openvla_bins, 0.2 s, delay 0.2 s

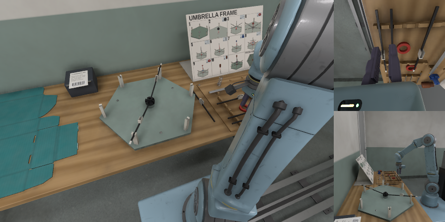R 285 -27 588, -3 68 74, -48 -66 58, 16. Base. Camera 1267, 0 -66 -75

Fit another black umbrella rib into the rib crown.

144 133 136 129 135 133 57 128 128 128
